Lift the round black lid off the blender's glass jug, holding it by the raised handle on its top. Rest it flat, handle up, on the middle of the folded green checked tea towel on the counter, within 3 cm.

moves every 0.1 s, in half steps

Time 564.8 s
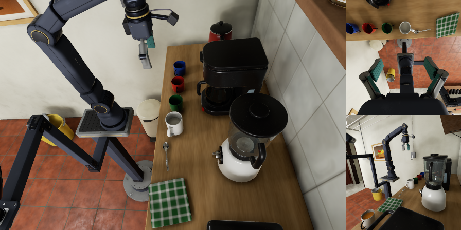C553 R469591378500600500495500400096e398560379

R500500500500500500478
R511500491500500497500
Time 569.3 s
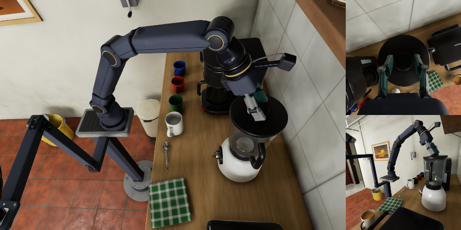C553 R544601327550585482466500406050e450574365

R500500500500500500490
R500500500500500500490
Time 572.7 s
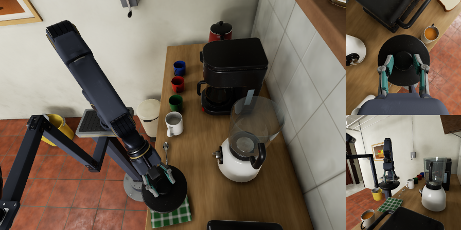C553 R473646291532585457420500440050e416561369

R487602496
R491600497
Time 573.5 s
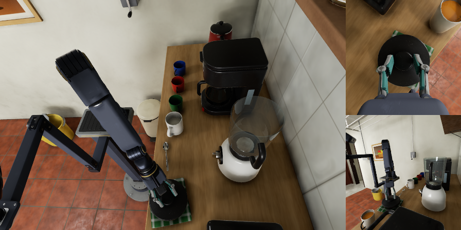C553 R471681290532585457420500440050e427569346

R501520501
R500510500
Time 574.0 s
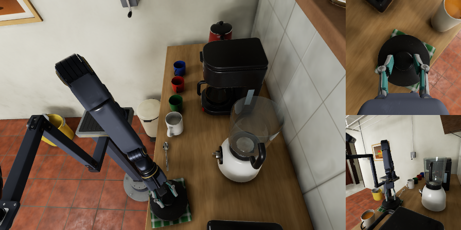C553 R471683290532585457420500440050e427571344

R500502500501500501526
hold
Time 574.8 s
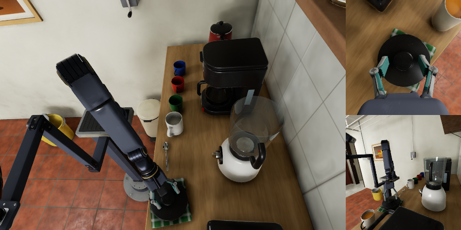C553 R471683290531585458420500440076e427571344

hold
hold
R500496500
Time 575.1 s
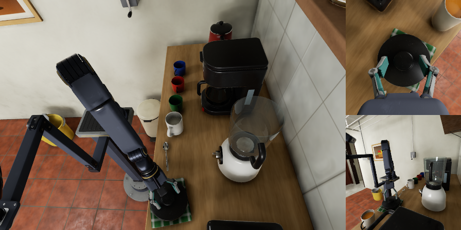C553 R471683290531585458420500440076e427571344

R500482500
R500462500
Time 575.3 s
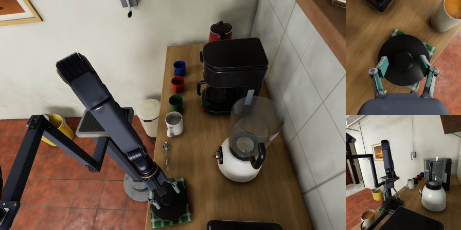C553 R471681290531585458420500440076e427570345

R497438506
R490420513
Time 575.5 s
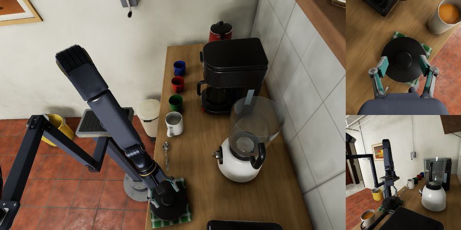C553 R471674291531585458420500440076e426567352

R485416519
R484422523
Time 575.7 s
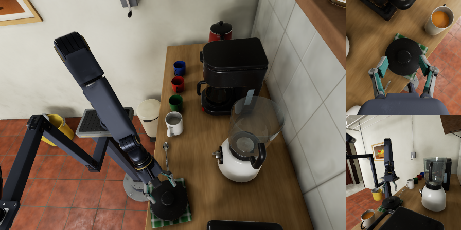C553 R469665293532585458420500440076e423564361

R485440522
R486462514
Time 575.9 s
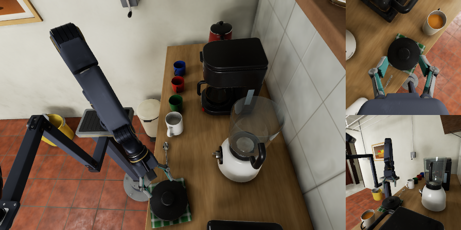C553 R468659295532585458420500440076e418561368

R493482507
R499494501
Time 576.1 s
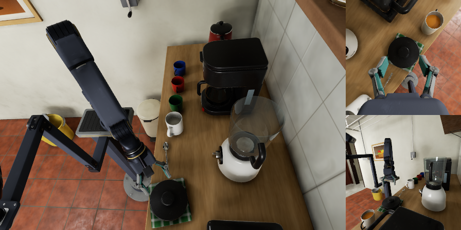C553 R466655296531585458420500440076e416561369

hold
hold
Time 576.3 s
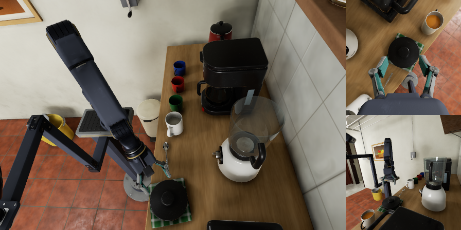C553 R466655296531585458420500440076e416561370

hold
hold
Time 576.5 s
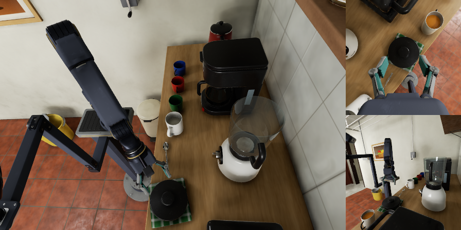C553 R466655296531585458420500440076e416561369

hold
hold
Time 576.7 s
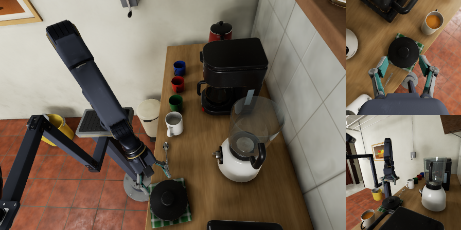C553 R466655296531585458420500440076e416561369

hold
hold
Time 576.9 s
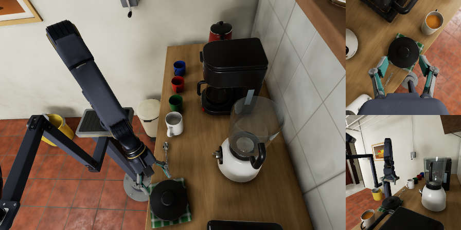C553 R466655296531585458420500440076e416561369

done
